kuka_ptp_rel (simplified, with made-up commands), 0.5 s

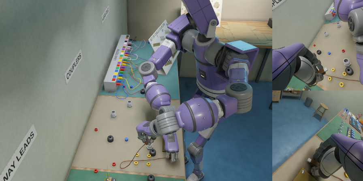R joints 92 -6 -94 70 53 -46 23, 458 244 15, 0 0 -100, 46 89 0, 23, tips 15 28 124, 23 66 126, 7 66 125, -10 40 66. L joints 124 44 -108 65 136 -65 -70, 591 216 187, 0 -1 -100, -19 98 -1, 8, tips 15 -35 124, 24 -58 125, 6 -58 126, -10 -43 55. Torso joints 430. Base. Camera 991 750 966, -43 -67 -60, -84 55 -1

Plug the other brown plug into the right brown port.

R: GRIP(6.1)
R: SET_thumb({thumb_x -0.1, thumb_y 7.9, thumb_z 0.1})
R: SET_index({index_x 0.1, index_y -10.9, index_z 0.1})
R: SET_middle({middle_x 0.2, middle_y -8.5, middle_z -0.2})
L: GRIP(0.0)
